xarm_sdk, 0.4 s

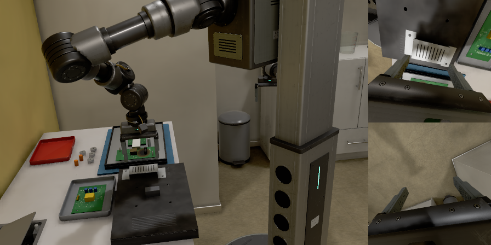R 424 -502 25, 0 0 -100, 74 68 0, 110. L 244 393 93, 0 0 -100, 55 83 0, 93. Base. Camera -717 955 645, 73 -57 -37, -63 -77 -6
right.set_servo_cartesian([424.2, -502.4, 24.9, 180.0, 0.0, 132.6])
right.set_gripper_position(850)
left.set_servo_cartesian([243.8, 393.3, 92.6, 180.0, 0.3, 146.4])
left.set_gripper_position(718)
base.move(0.0, 0.0, 0.0)

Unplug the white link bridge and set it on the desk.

right.set_servo_cartesian([424.7, -502.8, 24.4, 180.0, 0.0, 132.5])
left.set_servo_cartesian([324.2, 352.4, 102.0, 180.0, 0.3, 146.5])
left.set_gripper_position(354)
